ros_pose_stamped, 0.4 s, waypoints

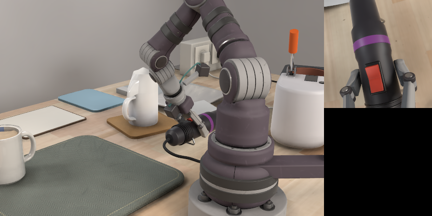R 262 51 966, 41 -40 -82, -70 -71 0, 46. Camera -676 157 1340, 94 -3 -33, -3 -100 0
pose: {position: {x: 0.2620, y: 0.0509, z: 0.9662}, orientation: {x: 0.882, y: -0.363, z: 0.279, w: 0.113}}
gripper: {position: 0.0463}

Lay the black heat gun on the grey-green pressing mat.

pose: {position: {x: 0.2022, y: 0.1442, z: 0.9682}, orientation: {x: 0.941, y: -0.151, z: 0.298, w: 0.045}}
gripper: {position: 0.0369}
